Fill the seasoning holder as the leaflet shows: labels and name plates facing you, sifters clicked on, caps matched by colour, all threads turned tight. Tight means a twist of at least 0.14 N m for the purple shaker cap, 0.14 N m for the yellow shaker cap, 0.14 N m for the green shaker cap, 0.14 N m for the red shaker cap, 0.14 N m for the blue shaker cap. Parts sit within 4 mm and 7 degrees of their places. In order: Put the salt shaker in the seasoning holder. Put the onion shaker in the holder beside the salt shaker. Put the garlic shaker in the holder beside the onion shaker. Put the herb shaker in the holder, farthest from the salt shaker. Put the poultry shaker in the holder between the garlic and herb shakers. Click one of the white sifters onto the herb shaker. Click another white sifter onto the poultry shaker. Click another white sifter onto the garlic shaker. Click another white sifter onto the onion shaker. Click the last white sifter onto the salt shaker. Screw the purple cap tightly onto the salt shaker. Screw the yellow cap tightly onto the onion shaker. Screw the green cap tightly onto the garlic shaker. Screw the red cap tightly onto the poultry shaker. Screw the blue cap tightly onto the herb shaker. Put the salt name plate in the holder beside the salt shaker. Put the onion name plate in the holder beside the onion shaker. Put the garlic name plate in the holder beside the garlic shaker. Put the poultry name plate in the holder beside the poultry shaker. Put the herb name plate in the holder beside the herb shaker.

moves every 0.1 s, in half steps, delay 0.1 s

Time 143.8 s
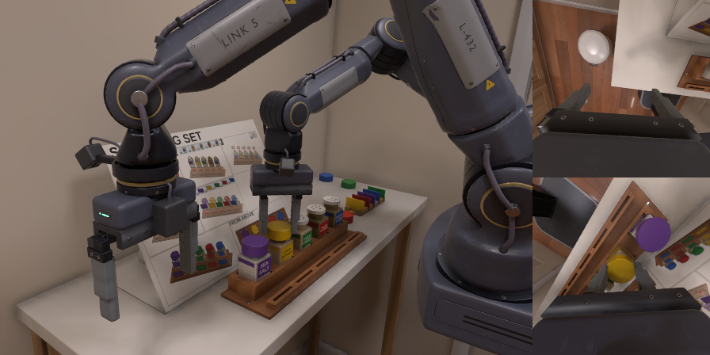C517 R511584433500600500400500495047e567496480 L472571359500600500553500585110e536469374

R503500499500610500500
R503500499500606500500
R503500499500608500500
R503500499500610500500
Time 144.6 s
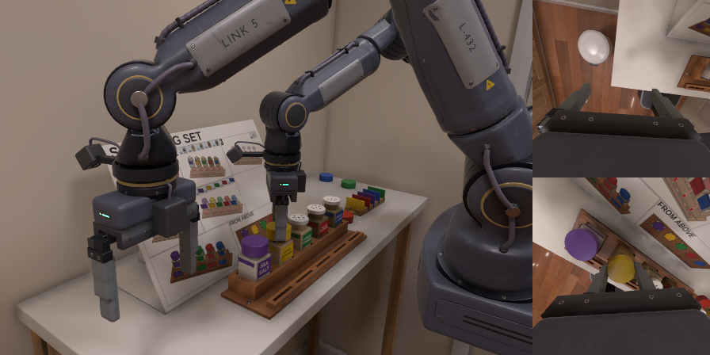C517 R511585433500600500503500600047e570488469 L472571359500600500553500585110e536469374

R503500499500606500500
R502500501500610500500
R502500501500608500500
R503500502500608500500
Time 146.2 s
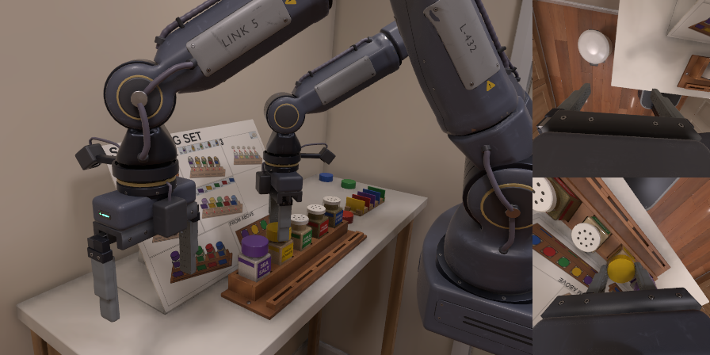C517 R511585433500600500528500404047e578485440 L472571358500600500553500585110e536469374

hold
hold
R503500499500500500510
hold
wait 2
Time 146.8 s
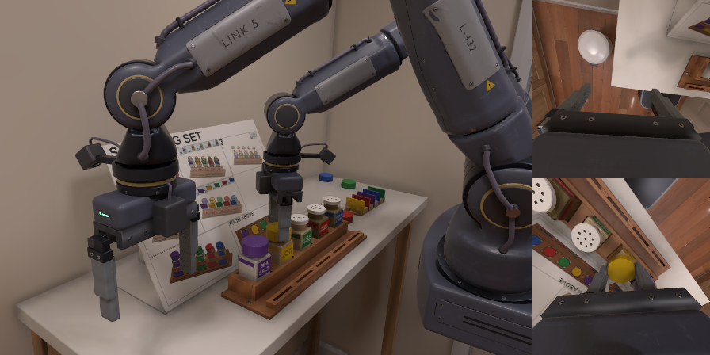C517 R511585433500600500528500404047e578485439 L472571359500600500553500585110e536469374

R502498501500494500500e500504493
R503498502500460500500e500504493
R503498502500424500500
R502498501500408500500
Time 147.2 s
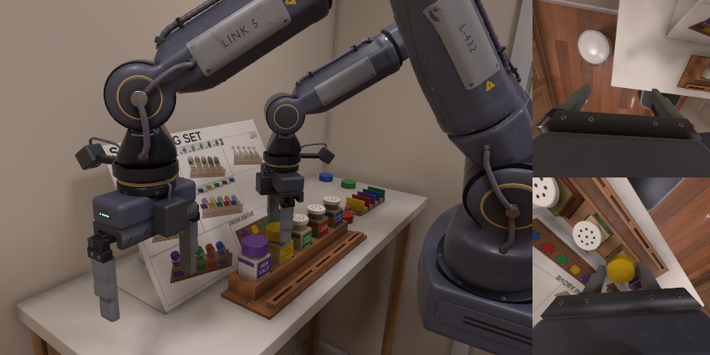C517 R512585433500600500540500408057e578485438 L472571359500600500553500585110e536469374

R502498501499406502500
R502498501499406502500
R503498502500404500500
R502498501500406500500
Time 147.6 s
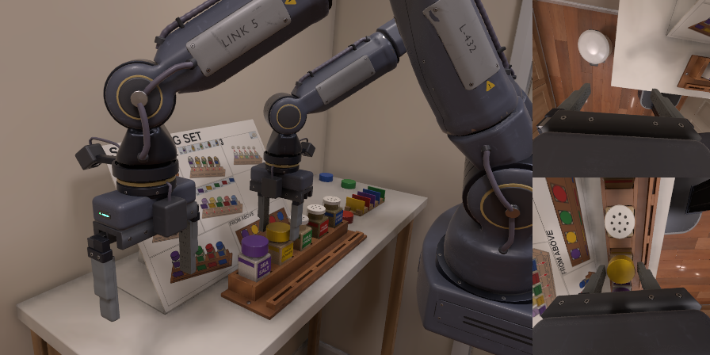C517 R512585433500600500590500456057e577484445 L472571359500600500553500585110e536469374

R503498499500406500500
R503498499500406500500
R503498502500406500500
R503498502500406500500
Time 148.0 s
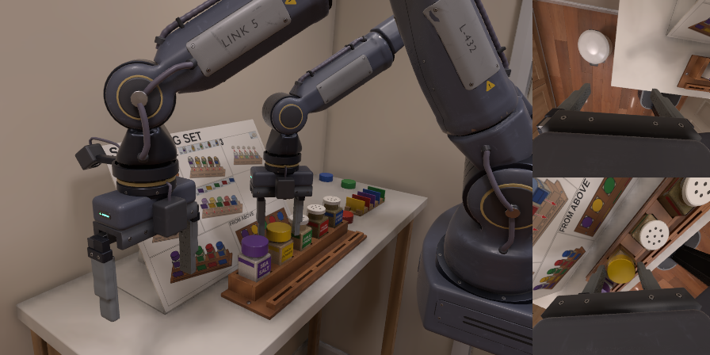C517 R511585433500600500597500526057e575484452 L472571359500600500553500585110e536469374

R503500499500404500500
R503500499500404500500
R502498501500412500500
R503498502500444500500
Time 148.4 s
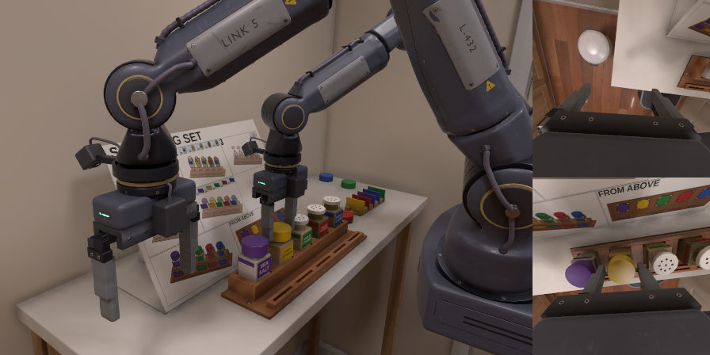C517 R511585433500600500556500583057e573485458 L472571359500600500553500585110e536469374

R503498499
R503498499
R503498499500500500484
hold
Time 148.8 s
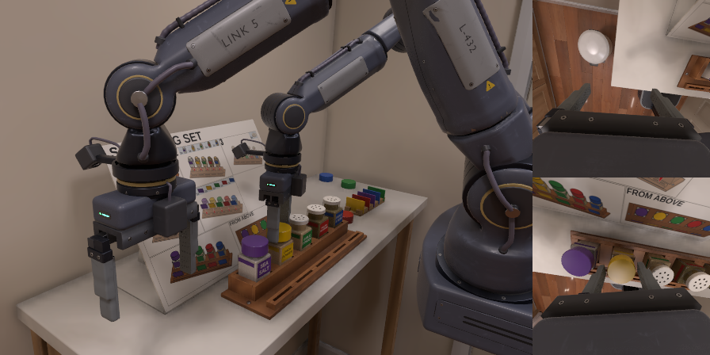C517 R511585433500600500534500594057e573485461 L472571358500600500553500585110e536469374

hold
hold
hold
hold
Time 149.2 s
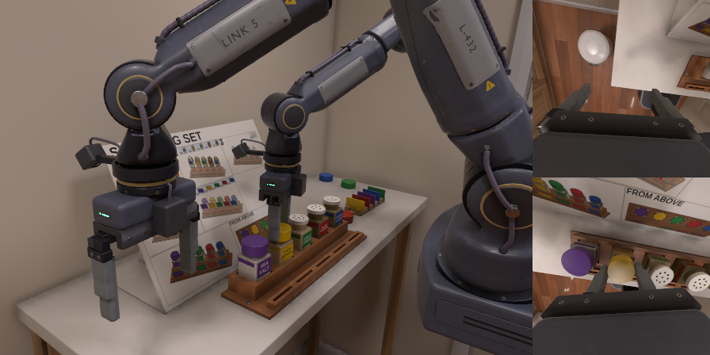C517 R511585433500600500533500594048e573485461 L472571359500600500553500585110e536469374

R502498501500500500493
hold
R504498501500500500504
R504498501
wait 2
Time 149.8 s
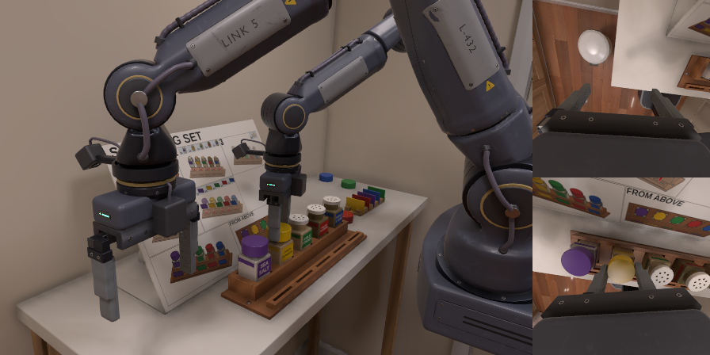C517 R511585433500600500533500594047e573485461 L472571359500600500553500585110e536469374

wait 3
R502498501500542500500
R502500501500582500500
R503500499500596500500
R503500499500594500500
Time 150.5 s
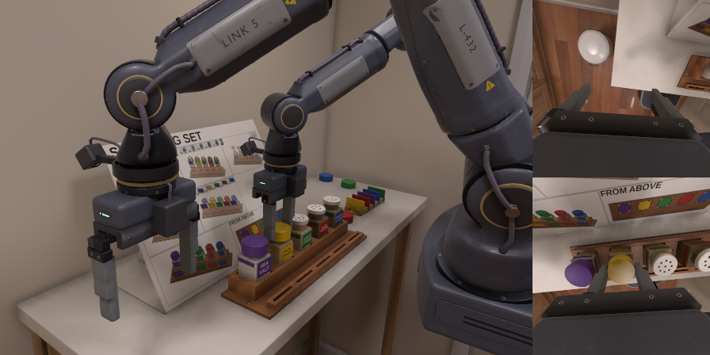C517 R511585433500600500567500574047e573485458 L472571359500600500553500585110e536469374

R503500499500596500500
R504500501500596500500
R504500501500596500500
R504500501500596500500
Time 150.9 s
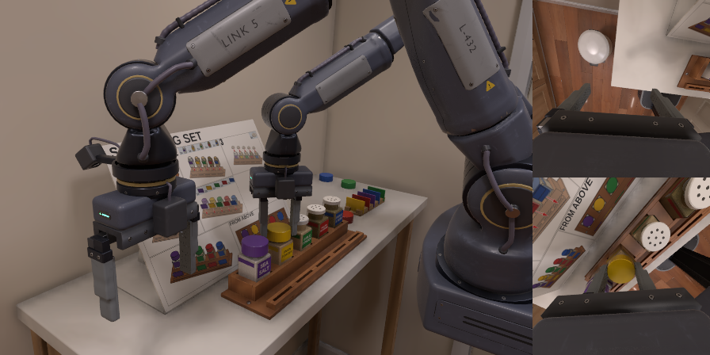C517 R511585433500600500599500511047e575484451 L472571359500600500553500585110e536469374

R504498501500594500500
R504498501500594500500
R503498499500582500500
R503498499500568500500
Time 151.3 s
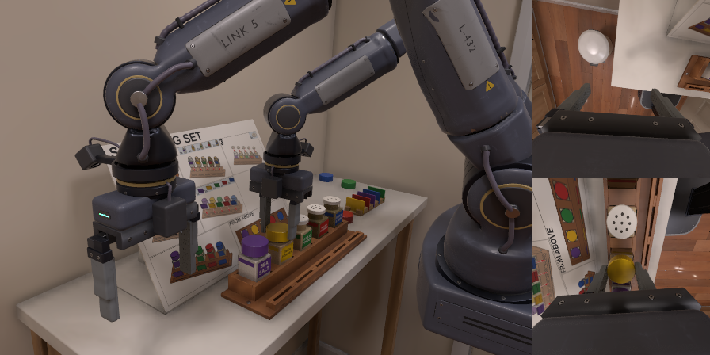C517 R511585433500600500583500444047e577484444 L472571359500600500553500585110e536469374

R504498501500550500500
R504498501500536500500
R504498501500518500500
hold
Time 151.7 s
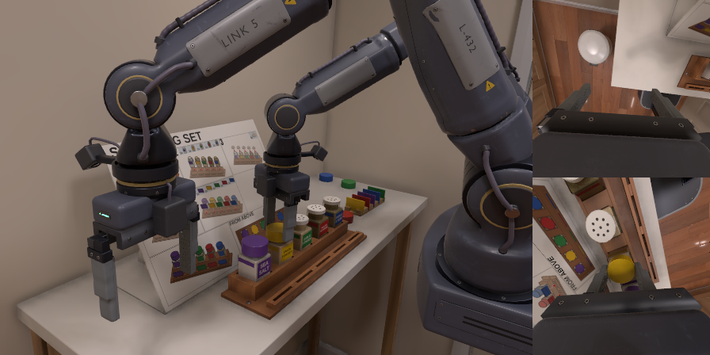C517 R511586433500600500560500420047e578485440 L472571359500600500553500585110e536469374

hold
R504498501500500500519
hold
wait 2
R503498499
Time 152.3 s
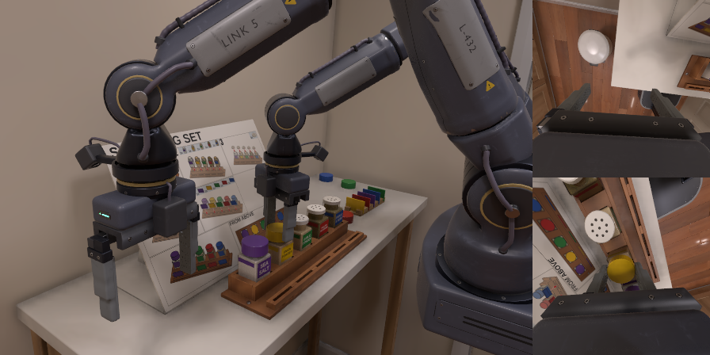C517 R511586433500600500559500419054e578485439 L472571359500600500553500585110e536469374

hold
R505484508
R510456518
R519442541500496500500
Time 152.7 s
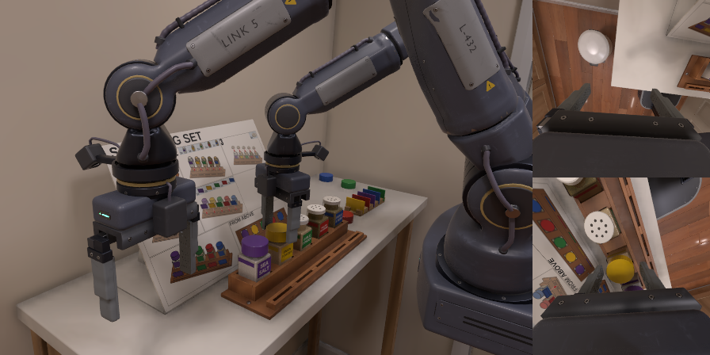C517 R512584434500600500559500419066e579484440 L472571358500600500553500585110e536469374

R532446568500488500500
R540466588500480500500
R543482595500474500500
R544494598501472498500
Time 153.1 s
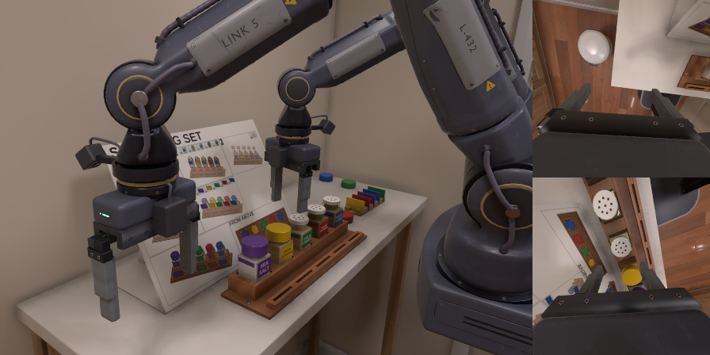C517 R517574447499600500566500425066e585475448 L472571359500600500553500585110e536469374

R545502599501468498500
R544506598500466500500
R544510598500464500500
R544512598500462500500
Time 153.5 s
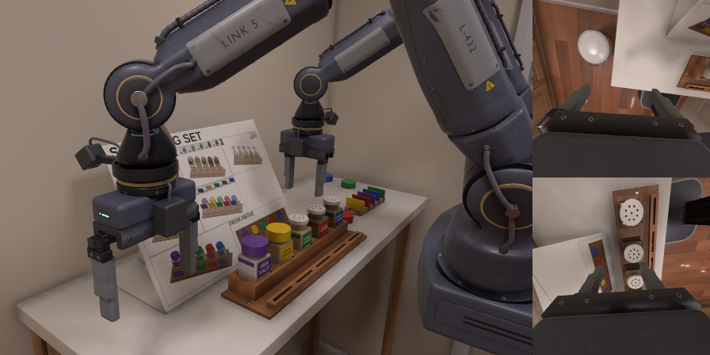C517 R526574468500600500582500443066e590469462 L472571359500600500553500585110e536469374

R544512598500462500500
R544512598500460500500
R545512599501458498500
R543512595500458500500
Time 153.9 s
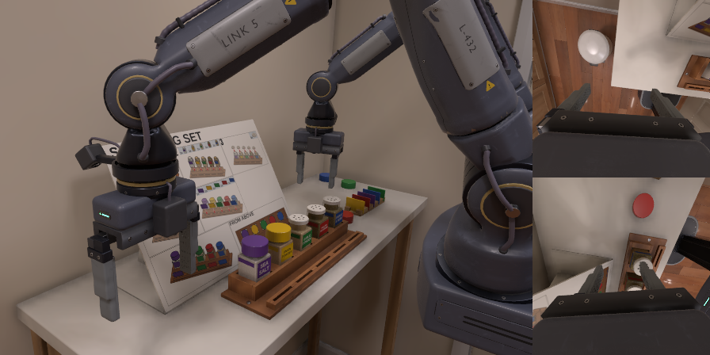C517 R536577490500600499595500469066e594467477 L472571359500600500553500585110e536469374

R544512598500456500500
R544512598502456501500
R545512599502456501500
R545512599500456500500
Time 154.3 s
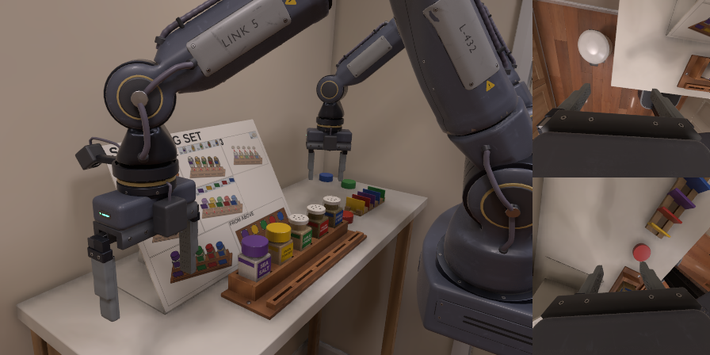C517 R544580511500600500600500501066e599468491 L472571359500600500553500585110e536469374

R544512598500458500500
R542512597500460500500
R544512598500460500500
R545512599500462500500
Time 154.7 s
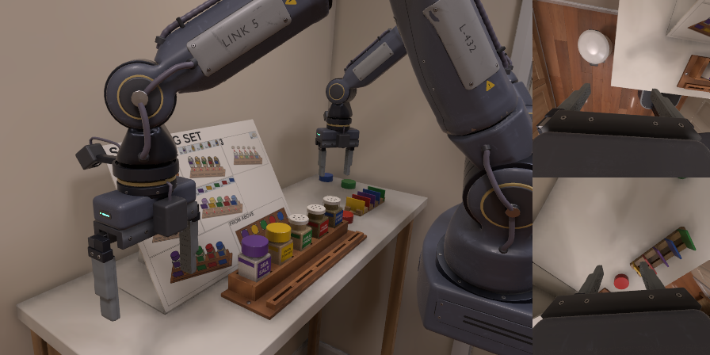C517 R554583532500600499595500532066e604471504 L472571359500600500553500585110e536469374

R543514595502464501500
R541514594502466501500
R544516598500468500500
R542518597500472500500
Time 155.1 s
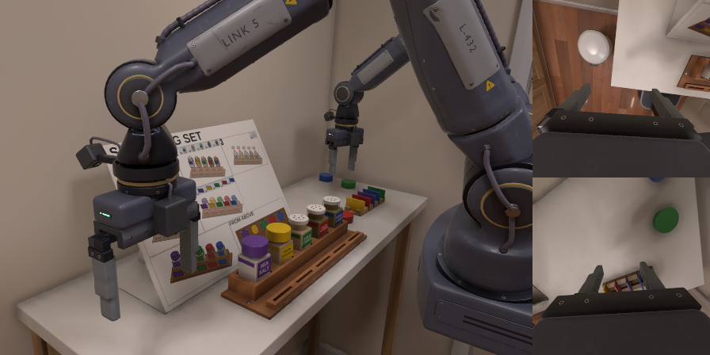C517 R563586554500600500582500557066e609477515 L472571359500600500553500585110e536469374

R541522594502476501500
R538526584502482501500
R530530565500490500500
R520526539
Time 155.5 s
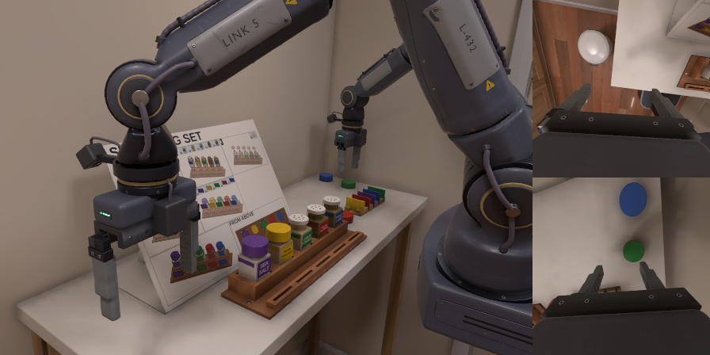C517 R572591574500600499570501571066e612485526 L472571359500600500553500585110e536469374

R509518515
R502508504
R501502498
hold
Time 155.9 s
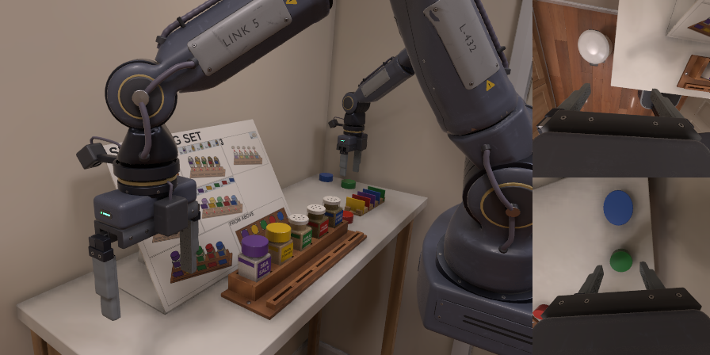C517 R574596580500600499569501572066e612490530 L472571359500600500553500585110e536469374

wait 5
R501500498
hold
hold
hold
R501520498
R502540497
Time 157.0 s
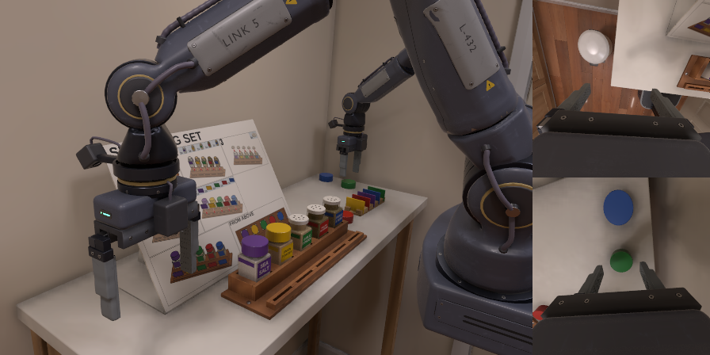C517 R574596579500600499569500572066e612490530 L472571359500600500553500585110e536469374

R502546497
R503538499
R503522499
hold
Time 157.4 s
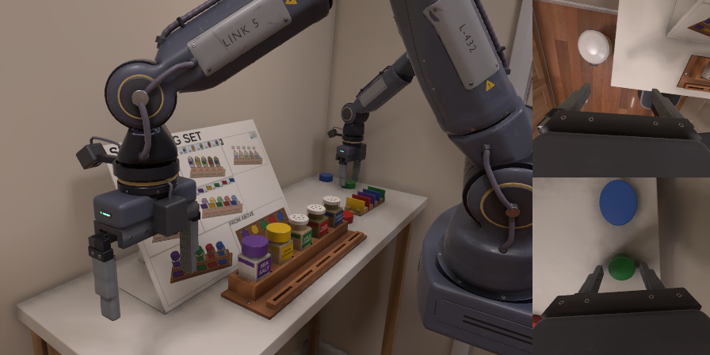C517 R574605579500600499569500572066e610495532 L472571359500600500553500585110e536469374

hold
R500498500502498501460
R500498500502498501460
R501498498500500500460
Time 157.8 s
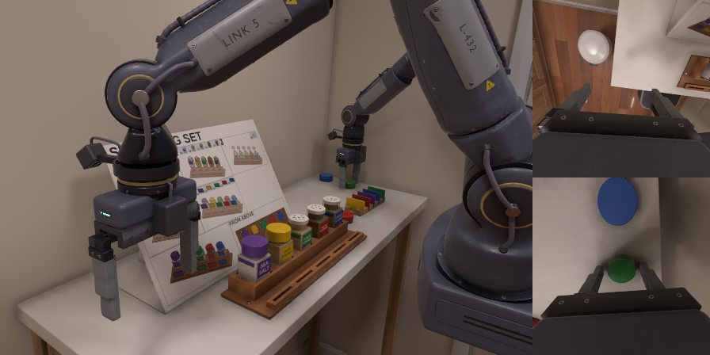C517 R574606579500600500569500573066e610495532 L472571359500600500553500585110e536469374

hold
R501498498500500500460
R503498499500500500490
R503498499500500500490
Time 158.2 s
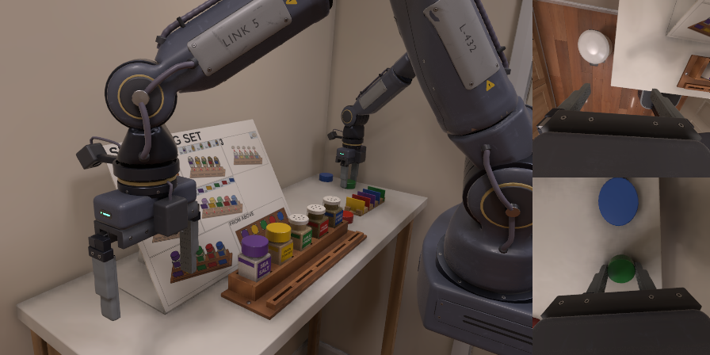C517 R574606579500600500569500573047e610495532 L472571359500600500553500585110e536469374

R501498498500500500490
hold
hold
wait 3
R495470485
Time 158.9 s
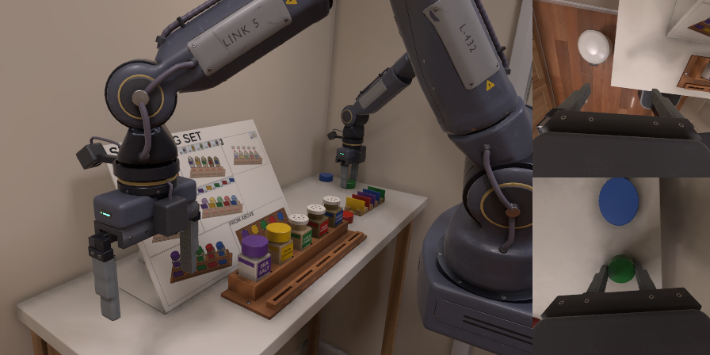C517 R574606579500600500569500573047e610495532 L472571359500600500553500585110e536469374

R489442466500496500500
R478436438500478500500
R469444415500456500500
R464456405500442500500
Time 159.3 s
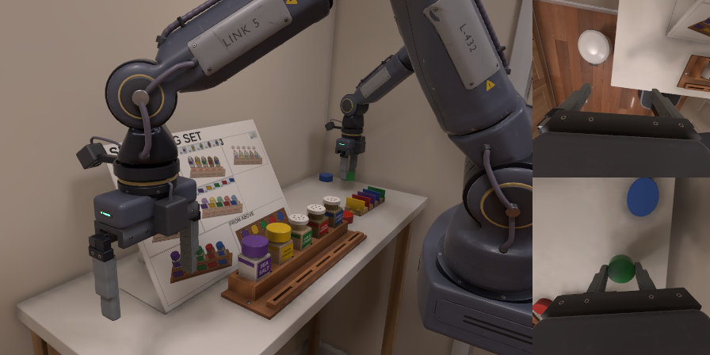C517 R570595569500600500560500580047e611487527 L472571359500600500553500585110e536469374

R460464400500432500500
R461470398498422499500
R461474396498416499500
R462478397500412500500
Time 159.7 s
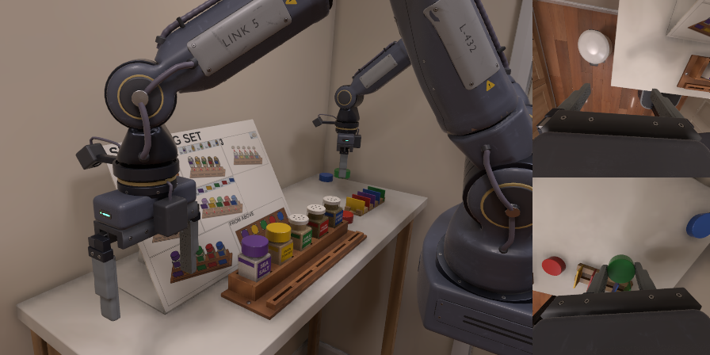C517 R561588548500600500510500600047e612478519 L472571359500600500553500585110e536469374

R462480397500408500500
R461480398500406500500
R461482398500404500500
R462482404497404501500e488502497
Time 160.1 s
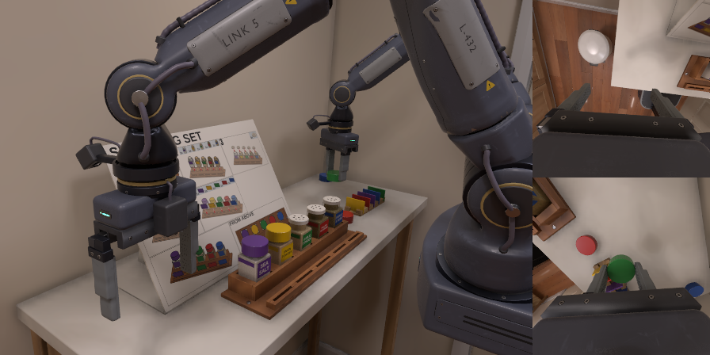C517 R552583525500600501443499582047e612474514 L472571359500600500553500585110e536469374

R464482405498404499500e484506499
R465482403500404500500
R465482401500404500500
R463482402499404502500
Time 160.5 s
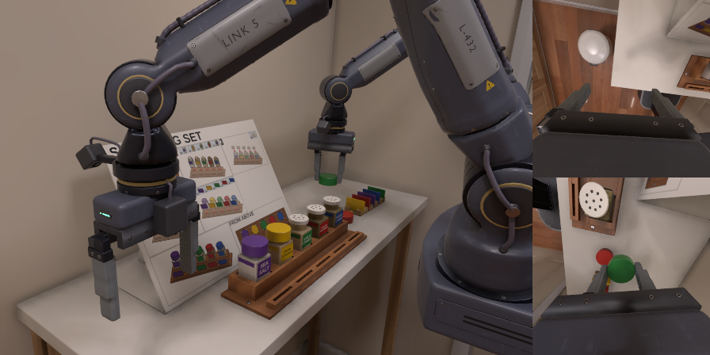C517 R544580504500600501403500523047e608475512 L472571359500600500553500585110e536469374

R460480400499404502500
R461480398498408499500
R462480397500412500500
R462484397499418502500
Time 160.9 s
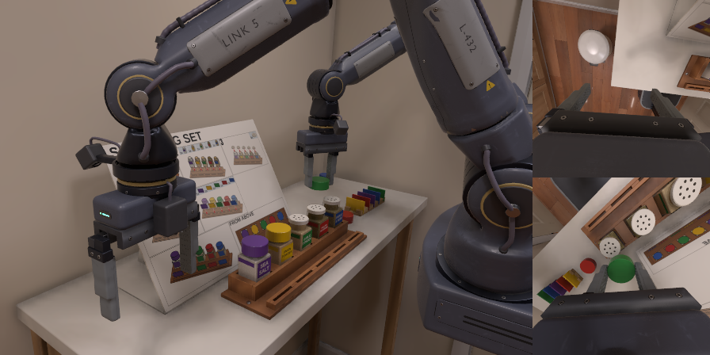C517 R535576482501600500411501454047e599477509 L472571359500600500553500585110e536469374

R461486396499424502500
R462492397500432500500
R463498399500442500500
R470514418499460502500
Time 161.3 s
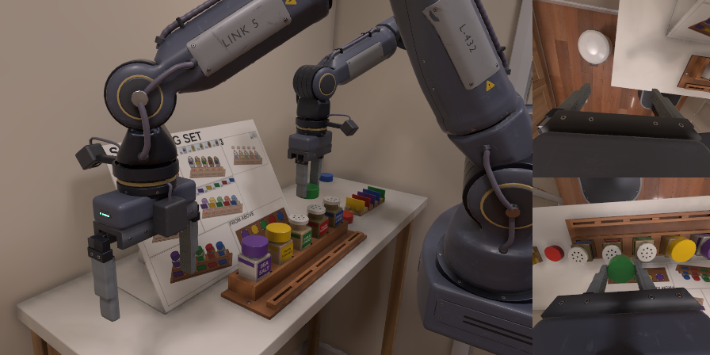C517 R526573459500600500449501414047e586483502 L472571359500600500553500585110e536469374

R479526441499478502500
R491524470
R500516493500498500500
R503510502
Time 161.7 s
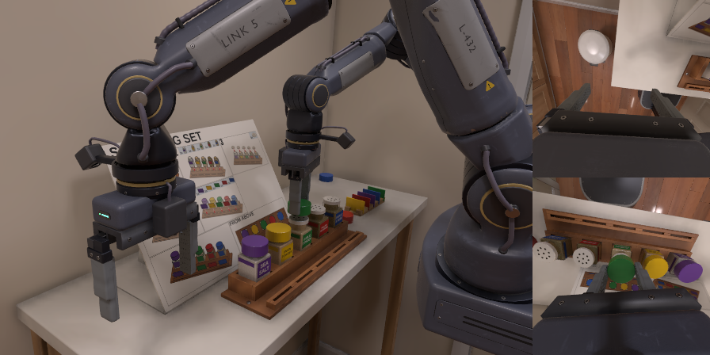C517 R522578448500600500463500407047e577488495 L472571358500600500553500585110e536469374

R503504502
hold
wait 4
R503500502
R505500503
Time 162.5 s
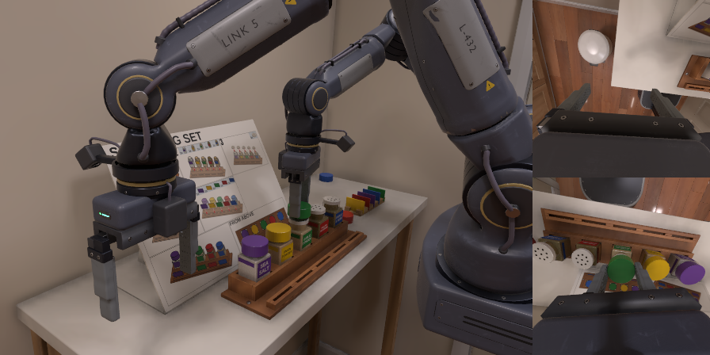C517 R522579448500600500463500407047e577489495 L472571359500600500553500585110e536469374

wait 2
R502498501
hold
R502500501
R502504501
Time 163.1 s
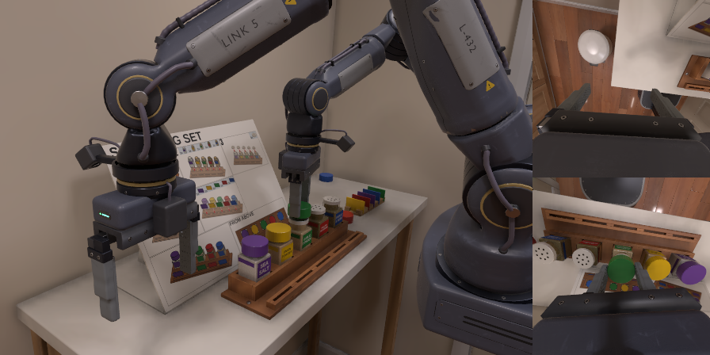C517 R522579449500600500463500407047e577489495 L472571359500600500553500585110e536469374

R502508501
R503510499
R503510499
R503510499499500502500
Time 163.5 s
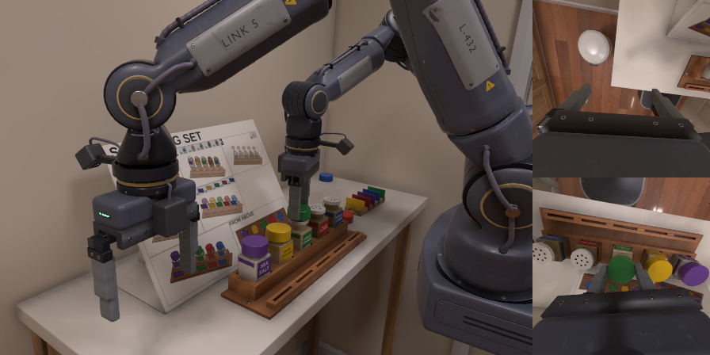C517 R522581449500600500463501407047e576489495 L472571359500600500553500585110e536469374

R503510499
R503510502
R502510501
R502510501
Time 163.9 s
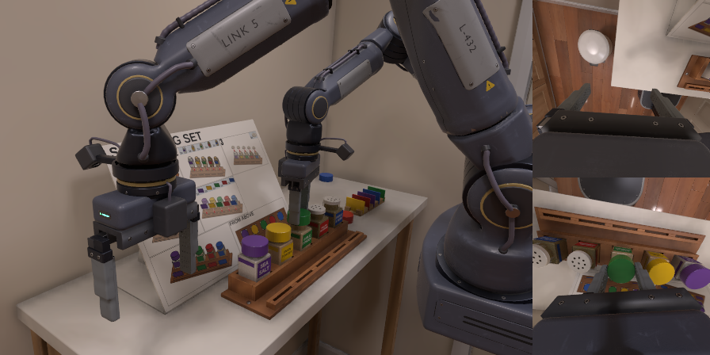C517 R522584449500600500463500407047e575490495 L472571359500600500553500585110e536469374

R503498499
hold
R502498501
hold
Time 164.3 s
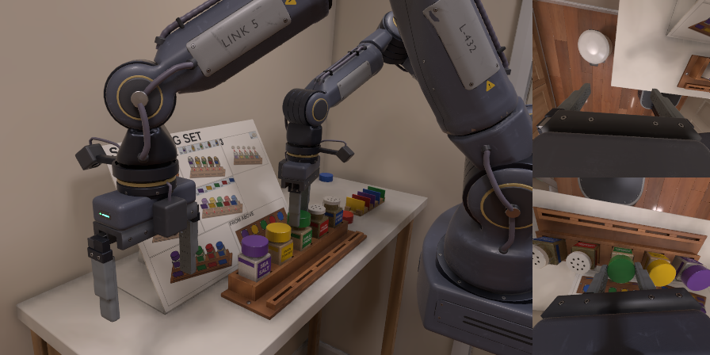C517 R522584449500600500463500407047e575491495 L472571359500600500553500585110e536469374

hold
hold
R502498501500508500500
R503498499500544500500
R503500499500582500500
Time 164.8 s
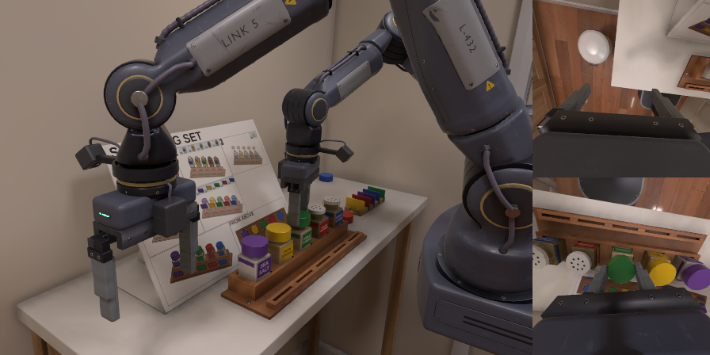C517 R522584449500600500461500408047e575491495 L472571359500600500553500585110e536469374

R503500499500598500500
R503500499500602500500
R503498499500604500500
R502498501500602500500
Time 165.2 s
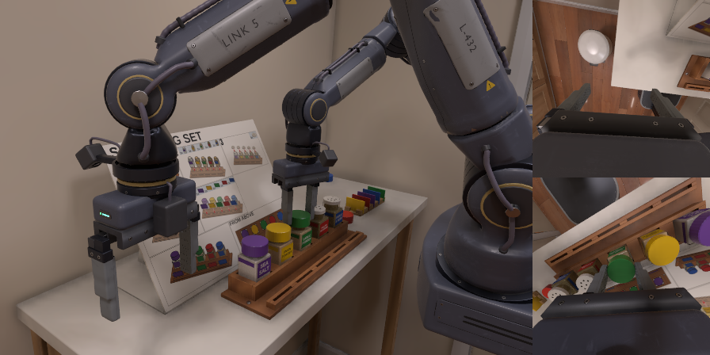C517 R522584449500600500411500454047e576486489 L472571359500600500553500585110e536469374

R502498501500604500500
R503498499499604502500
R503500499501604503500
R503498499500602500500
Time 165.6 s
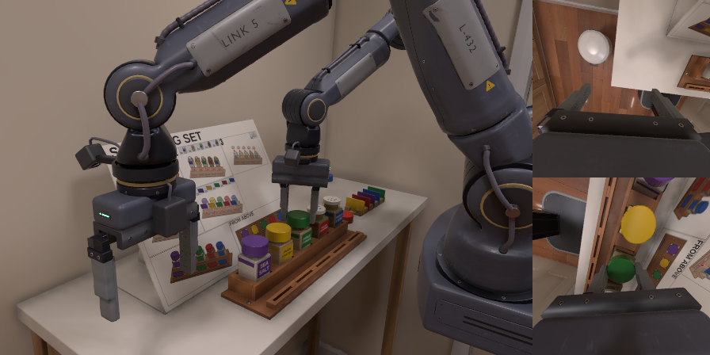C517 R522584449500600500404500529047e578482483 L472571359500600500553500585110e536469374

R502498501500602500500
R502498501500602500500
R502500501500602500500
R502500501502604501500
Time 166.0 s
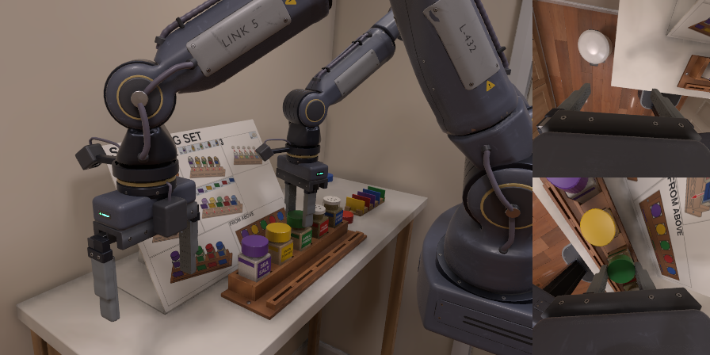C517 R522584449501600500452500588047e579479476 L472571358500600500553500585110e536469374

R502500501502602501500
R502500501499602502500
R502500501499602502500
R502498501500604500500
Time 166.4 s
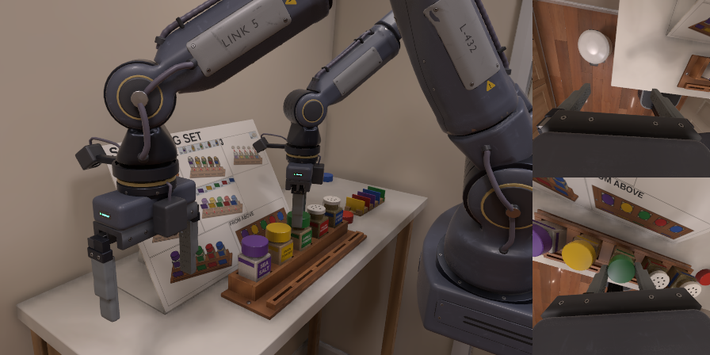C517 R522585449500600500527500596047e580477468 L472571358500600500553500585110e536469374

R502498501502602501500
R502500501502602501500
R502498501500602500500
R502498501500602500500
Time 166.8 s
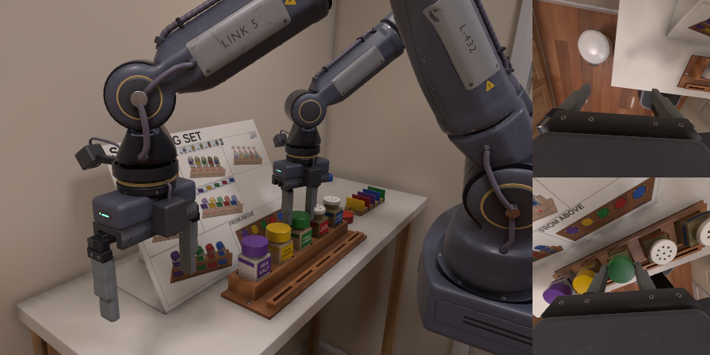C517 R522585449500600500588500548047e582476459 L472571358500600500553500585110e536469374

R503498499502602501500
R503498499502602501500
R503500499502602501500
R502500501501604503500
